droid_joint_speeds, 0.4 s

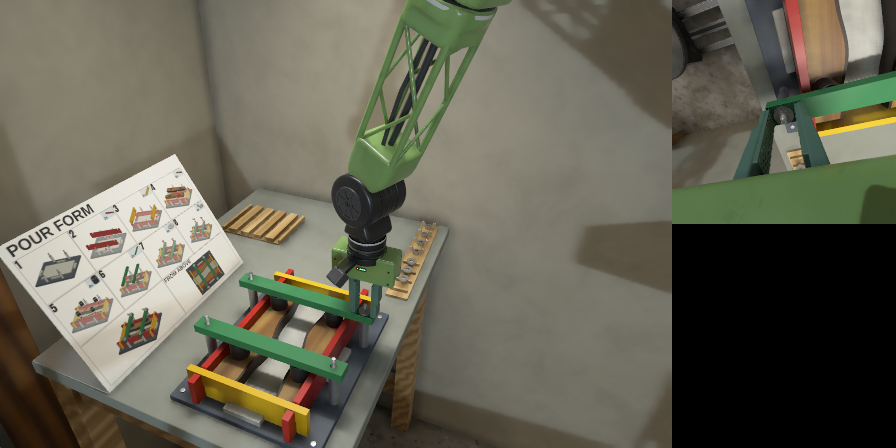R joints -5 56 101 0 22 -111, 874 64 94, 0 0 -100, 90 43 0, 28. Torso joints 862. Base. Camera 417 516 663, 66 -55 -51, -65 -76 0

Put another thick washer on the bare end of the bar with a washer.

[0.03, -0.15, 0.00, 0.00, 0.15, -0.03, 0.73, 0.000, 0.000, 0.000, 0.000]
